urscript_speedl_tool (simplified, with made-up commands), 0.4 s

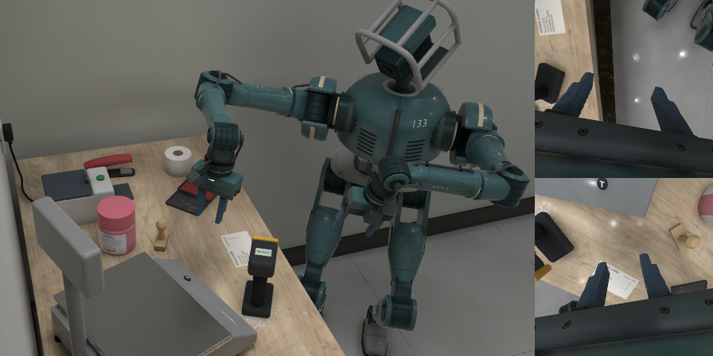R -49 957 1181, -11 99 -8, -92 -7 39, 41. L 294 967 1179, -24 95 21, 97 22 10, 76. Camera 1890, 5 58 81, 100 -9 0

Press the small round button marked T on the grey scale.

right: speedl(in_tool([0.168, -0.053, 0.064, -0.14, 0.20, 0.35]), a=5)
right: rq_move(253)
left: speedl(in_tool([-0.049, -0.051, 0.034, 0.45, 0.36, -0.48]), a=5)
left: rq_move(79)
